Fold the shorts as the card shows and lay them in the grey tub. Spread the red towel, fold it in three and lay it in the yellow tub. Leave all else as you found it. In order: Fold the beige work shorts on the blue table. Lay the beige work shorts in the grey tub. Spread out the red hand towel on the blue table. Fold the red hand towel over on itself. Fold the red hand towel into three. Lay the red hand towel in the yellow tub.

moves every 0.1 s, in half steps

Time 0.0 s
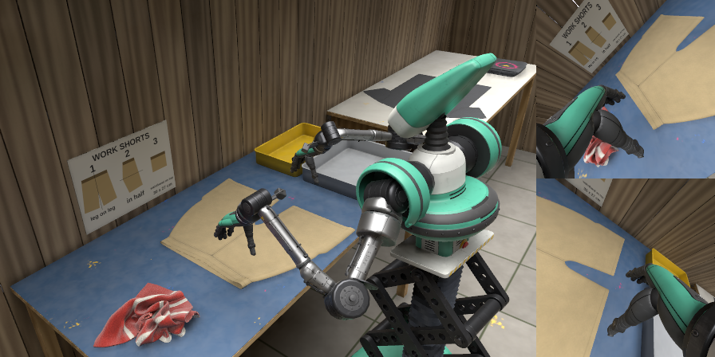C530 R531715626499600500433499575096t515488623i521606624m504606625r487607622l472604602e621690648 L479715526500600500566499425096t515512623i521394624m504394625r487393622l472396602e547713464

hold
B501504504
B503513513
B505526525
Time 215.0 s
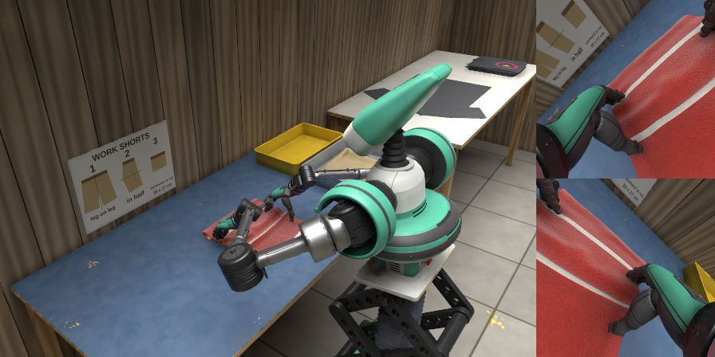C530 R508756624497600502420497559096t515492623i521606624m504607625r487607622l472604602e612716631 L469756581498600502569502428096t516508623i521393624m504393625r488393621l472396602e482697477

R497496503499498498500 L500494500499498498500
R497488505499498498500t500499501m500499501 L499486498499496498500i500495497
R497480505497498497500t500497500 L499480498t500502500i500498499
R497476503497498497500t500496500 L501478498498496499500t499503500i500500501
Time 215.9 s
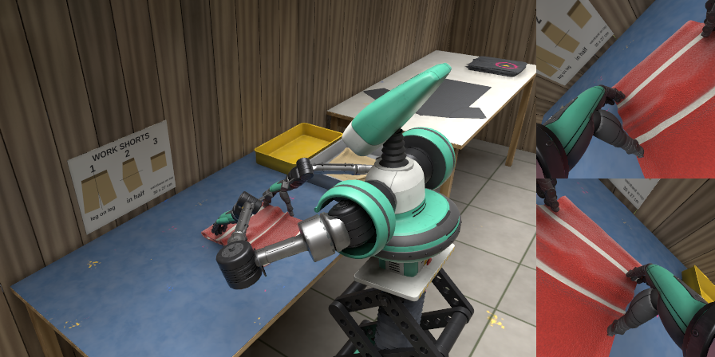C530 R507751625500600500418500558096t516488623i521606624m504606625r487607622l472604602e610715632 L469751580500600500571500430096t515512623i521394624m504393625r488393621l472396602e482695477

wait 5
R500500500500498500500t499509501i500492501m500496500r500496500l500497502 Lt500494501i500509501m500505500r500505500l500502502
Rt499515501i500486501m500490500r500491500l500493504 L500500500500498500500t500489501i500514501m500510500r500511500l500507504
R498498501t500516501i500485501m500487500r500489500l500491505 Lt500486501i500515501m500513500r500513500l500508504
Rt500514500i500488500m500488500r500489500l500491504 L502498499t500488501i500513500m500513500r500513500l500509504
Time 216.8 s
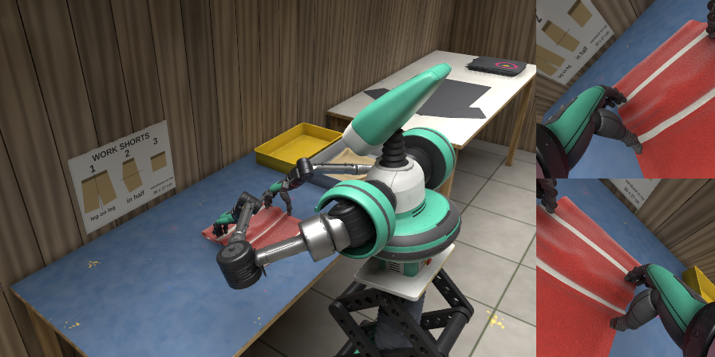C530 R507751625500600500418500557079t515501624i521593625m504597625r488598622l472598606e610714632 L469751580500600500572500431084t515504624i521407625m504403625r488403621l472402606e482695478

R498498501t500512500i500487500m500488500r500489500l500489503 Li500513500m500513500r500513500l500510504
Rt500507500i500495500m500488500r500489500l500489502 L501498498500498500500i500505500m500512500r500512500l500510502
R497498503t500505500i500495500m500495500r500489500l500496500 Lt500499498i500505500m500505500r500505500l500505500
R497498503500498500500m499495500r500495500l500501499 L502500499501498498500t500493499i500502500m500505500r500504500
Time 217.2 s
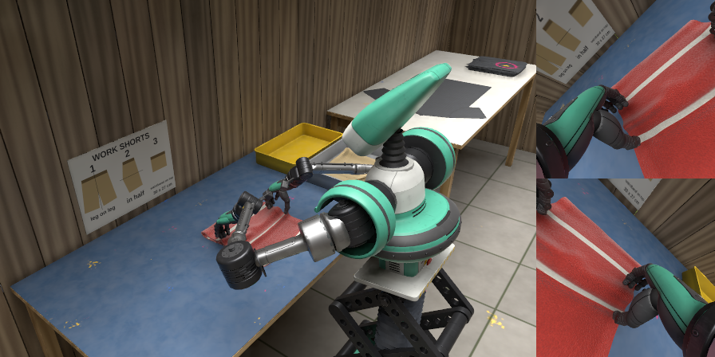C530 R507750625500600500418500557056t515512624i521583625m505583625r488585622l473581611e610714632 L469751580500600500573500431064t515496625i521417625m505417625r488417621l473416610e482695477

Rt500504500m499500500r500496500l499501498 Lt500498500m500501500l500502499
R498500501t501513499i500493500m500497500l499501498 L501498498500498500500t500485499i500509499m500506499l500502500
R497500503t500501500i500499500m500499500l499503498 Lt500497500i500501500m499501500
R498498501t500497500m500498500l500501499 L502498501500498500500t500499500
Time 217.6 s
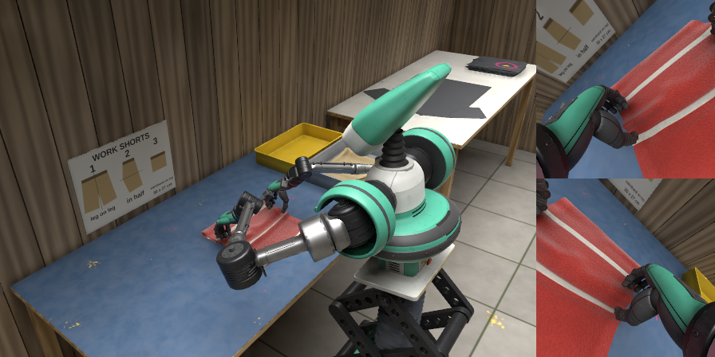C530 R506750626500600500417500556044t516520624i521578625m504582625r488581622l473583609e610714632 L469751580500600500573500432048t515485624i521424625m504421625r488419621l472417609e482695477

R498498501 L502500499t500502500i500495501
R498498501500498500500l500499500 L502500499500498500500
Li500499500
L500498500
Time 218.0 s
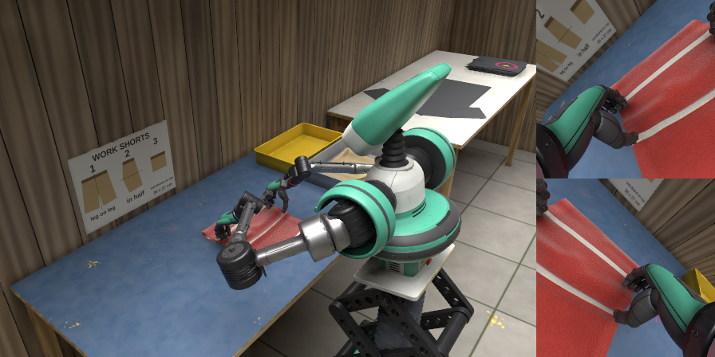C530 R506750626500600500417500556051t515514624i521580625m504581625r488581622l472583609e609714632 L470751580500600500574500433053t515487624i521420625m504419625r488419621l472417609e482695477

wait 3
R500502500 L500502500
R500504500 L500504500
R500506500 L501508498
R500508500 L500508500
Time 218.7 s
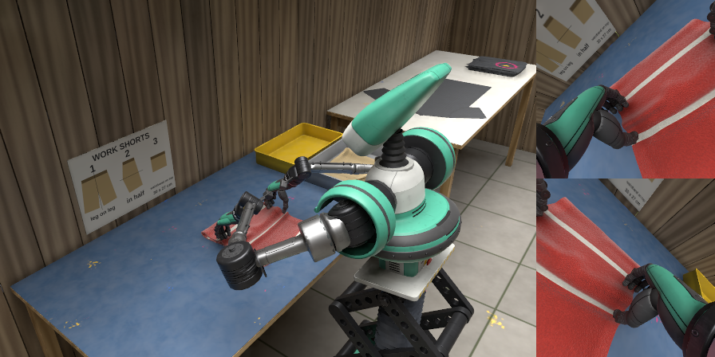C530 R505751626500600500417500556051t515514624i521580625m504581625r488581622l472583609e609714632 L470752580500600500574500433053t515487624i521420625m504419625r488419621l472417609e482696477

R500508500 L500508500
R500508500 L502506501
R500506500 L502506501
R500506500 L500506500
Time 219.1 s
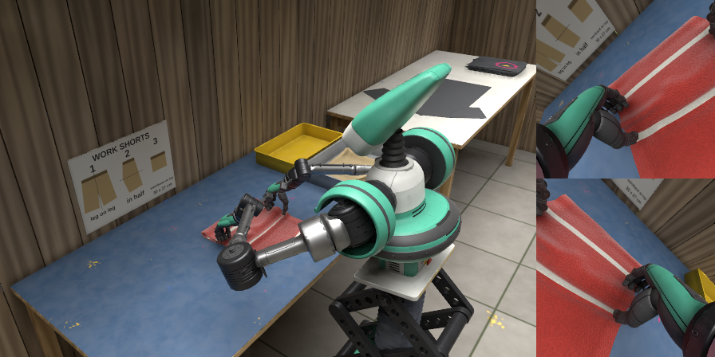C530 R505753626500600500417500556051t515514624i521580625m504581625r488581622l472583609e610715632 L470753580500600500574500433053t515487624i521420625m504419625r488419621l472417609e482696478

R500506500 L500508500
R500508500 L500508500
R501508498 L502508501
R502508499 L502508499
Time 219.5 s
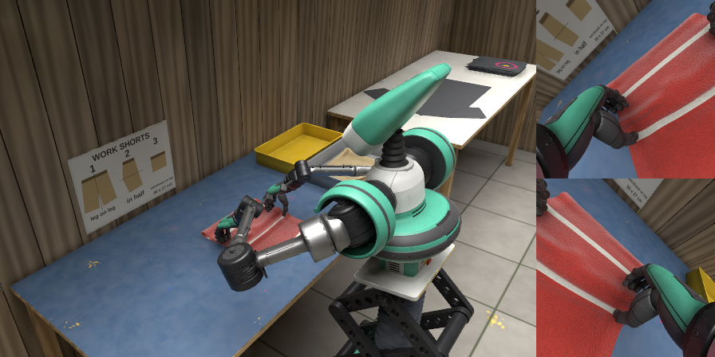C530 R505754626500600500417500556051t515514624i521580625m504581625r488581622l472583609e610715631 L470755580500600500574500433053t515487624i521420625m504419625r488419621l472417609e482697478

R502506501 L501506498
R500506500 L500506500
R500508500 L500508500m501501500
R500508500
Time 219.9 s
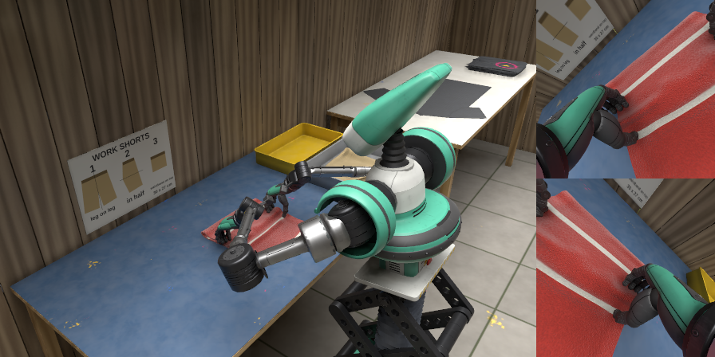C530 R505755626500600500417500556051t515514624i521580625m504580625r488581622l472583609e610716631 L470756580500600501574500433053t515487624i521420625m504419625r488419621l472417609e483697478

R500508500 Lm501501501
L500506500
R502508501m501500501 L500508500
Ri500501500
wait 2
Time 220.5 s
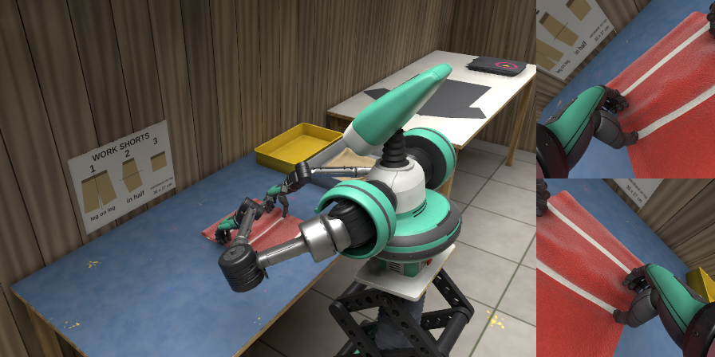C530 R505755626499600500417499556051t515514624i521580625m504580625r488581622l472583609e610716631 L470756580499600501574501433052t515487624i521420625m504420625r488419621l472417609e483698478

R500508500500500500500t500505500i500495500m500495500r500495500l500495500 L501508498500500500500t500495500i500505500m500505500r500505500l500505500
R501508498503500503500 L501508498501500502500
R502508499503502503500i500495500m500495500r500495500l500495500 L502508499501500502500m500505500r500505500l500505500
R502508499t500504500i500495500m500495500r500495500l500495500 Lt500496500i500505500m500505500r500505500l500505500
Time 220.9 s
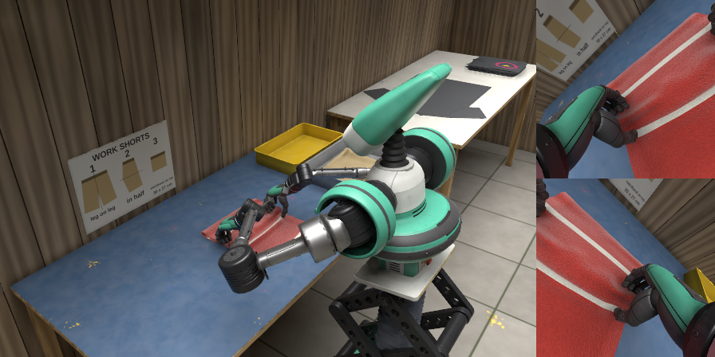C530 R505756627496600503417495556044t515517624i521576625m504576625r488576622l472578609e611716631 L470756580497600503574504433045t515483624i521424625m504424625r488424621l472423609e483698477

R502508499498500499500i500495500m500495500r500495500l500495500 Lt500496500i500505500m500505500l500505500
Rt500504500m500495500r500494500l500495500 L501508498t500496500i500505500m500505500r500504500l500505500
R500510500t500504500i500495500m500495500r500494500l500495500 L500510500t500496500i500505500m500505500r500504500l500505500
Rt500504500i500495500m500495500r500494500l500495500 Lt500495500i500505500m500505500r500504500l500505500
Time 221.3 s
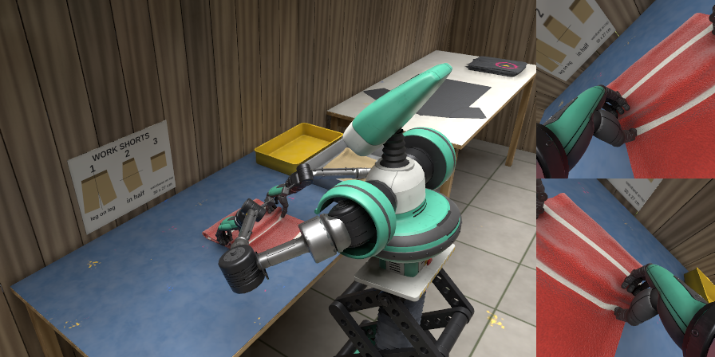C530 R505756626496600502417495556038t515519624i521572625m504572625r488569622l472571609e611716631 L470756580497600503574504433037t515480624i521428625m504429625r488429621l472429609e483698477

Rt500505500i500495500r500494500l500495500 Lt500495500i500505500m500505500r500504500l500505500
Rt500505500i500495500m500496500r500494500l500495500 Lt500495500i500505500m500505500r500504500l500505500
R502508501t500505500i500495500m500496500r500494500l500495500 Lt500495500i500506500m500505500r500504500l500505500
Rt500506500i500494500m500496500r500494500l500495500 Lt500494500i500506500r500504500l500505500
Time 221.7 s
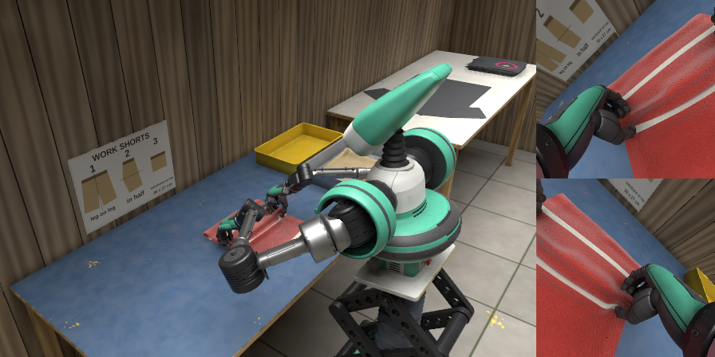C530 R505755626496600502417495556031t515522625i521569626m504567625r488562622l472565609e611716631 L470756580497600503574504433027t515475625i521433626m504433625r488434621l472435609e483698477

R502510501t500506500i500494500m500496501r500494499l500495500 Lt500494500i500506500m500504501r500504500l500505500
Rt500507500i500494500m500496501r500494499l500495500 Lt500494500i500507500m500504501r500504500l500505500
Rt500508499i500493499m500495500r500494499l501495500 Lt500494499i500507499m500505500r500504500l501505500
Rt500503499i500497499m500494499r500495500l501495500 L501510496t500494499i500508499m500506499r500504500l501505500
